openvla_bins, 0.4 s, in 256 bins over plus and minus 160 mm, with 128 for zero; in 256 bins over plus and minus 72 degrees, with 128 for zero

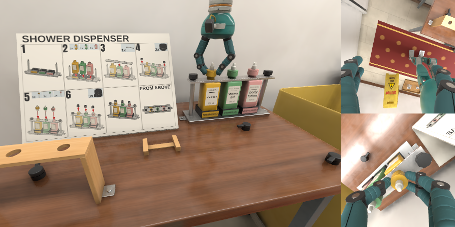R 128 -135 481, 0 89 46, -89 -22 41, 24, tips 0 -20 145, 12 20 146, -12 21 146. L -445 -54 -88, 0 89 46, 89 -21 40, 126, tips 0 75 145, 12 -74 147, -12 -74 147. Base. Head -27 27. Camera 264, 0 -89 -45

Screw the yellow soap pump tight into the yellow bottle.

128 128 128 128 117 123 58 128 116 131 128 138 131 128 138 130 128 128 128 128 128 128 255 128 128 128 128 128 128 128 128 128 128 128 128 128 128
